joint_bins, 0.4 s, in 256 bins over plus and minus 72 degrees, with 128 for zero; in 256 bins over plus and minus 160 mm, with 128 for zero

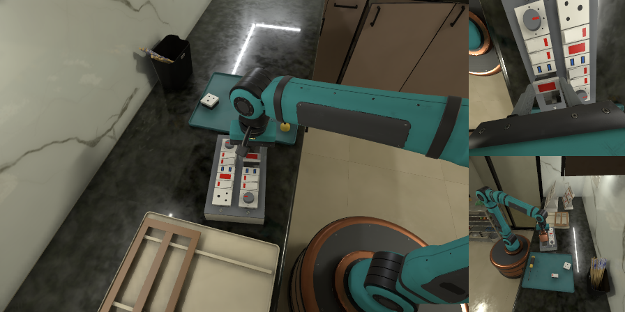R joints 30 -8 112 0 76 63, 504 -253 102, 0 0 -100, 100 -4 0, 49. Base. Camera 513 157 692, 6 -57 -82, -100 -6 -3

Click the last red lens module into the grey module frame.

128 128 129 128 127 128 90 128 128 128
